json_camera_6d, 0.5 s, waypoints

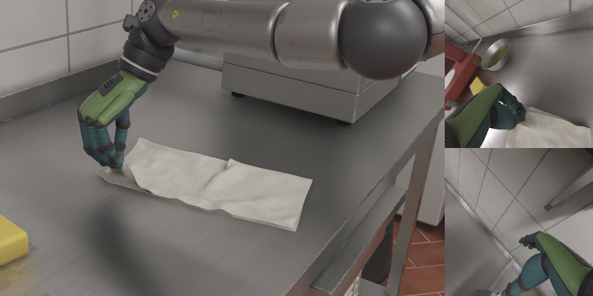R -31 -456 1159, -7 91 42, -96 -17 21, 96, tips 15 -12 123, 21 106 124, 4 106 125, -13 107 122, -28 104 102. L -167 12 940, 9 88 47, 90 -27 34, 0, tips 14 -40 125, 21 -51 126, 4 -51 126, -13 -47 122, -28 -49 110. Camera 1313, 7 -91 -42
{"right": {"position": [-0.031, -0.456, 1.159], "rotation": [-0.261, 0.390, -0.883, -0.963, -0.168, 0.210], "gripper": 0.096, "thumb": [0.015, -0.012, 0.123], "index": [0.021, 0.106, 0.124], "middle": [0.004, 0.106, 0.125], "ring": [-0.013, 0.107, 0.122], "little": [-0.028, 0.104, 0.102]}, "left": {"position": [-0.167, 0.012, 0.940], "rotation": [-0.422, -0.391, 0.818, 0.902, -0.271, 0.336], "gripper": 0.000, "thumb": [0.014, -0.040, 0.125], "index": [0.021, -0.051, 0.126], "middle": [0.004, -0.051, 0.126], "ring": [-0.013, -0.047, 0.122], "little": [-0.028, -0.049, 0.110]}}

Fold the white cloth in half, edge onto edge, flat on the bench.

{"right": {"position": [-0.031, -0.456, 1.159], "rotation": [-0.261, 0.390, -0.883, -0.963, -0.168, 0.211], "gripper": 0.096, "thumb": [0.015, -0.012, 0.123], "index": [0.021, 0.106, 0.124], "middle": [0.004, 0.106, 0.125], "ring": [-0.013, 0.107, 0.122], "little": [-0.028, 0.104, 0.102]}, "left": {"position": [-0.170, 0.017, 0.940], "rotation": [-0.443, -0.399, 0.803, 0.892, -0.284, 0.351], "gripper": 0.000, "thumb": [0.016, -0.055, 0.120], "index": [0.020, -0.042, 0.122], "middle": [0.005, -0.047, 0.124], "ring": [-0.013, -0.047, 0.122], "little": [-0.028, -0.048, 0.110]}}
